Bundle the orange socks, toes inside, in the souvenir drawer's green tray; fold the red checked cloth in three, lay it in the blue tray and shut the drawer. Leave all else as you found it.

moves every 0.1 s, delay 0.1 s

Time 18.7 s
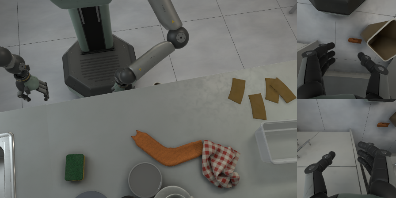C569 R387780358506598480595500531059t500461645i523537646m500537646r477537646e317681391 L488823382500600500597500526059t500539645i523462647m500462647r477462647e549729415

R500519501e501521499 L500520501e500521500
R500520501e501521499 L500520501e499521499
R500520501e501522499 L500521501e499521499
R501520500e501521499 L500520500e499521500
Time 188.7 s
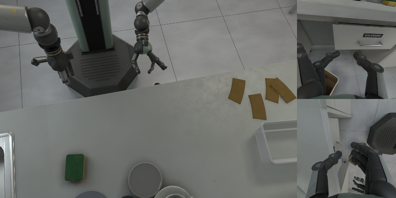C569 R432736364510597477471525592024t500479645i523520647m500520647r477520647e359638362 L514768392508534406400497491035t500527645i523397629m500475647r477397629e561706493

hold
hold
L500499500
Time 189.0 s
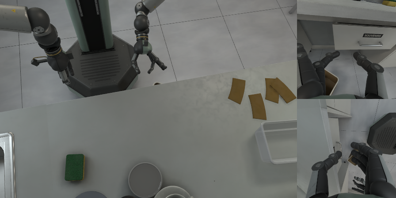C569 R432736364510597477471525592024t500479645i523520647m500520647r477520647e359638362 L514768392508534406400497491035t500527645i523397629m500475647r477397629e561706493

done
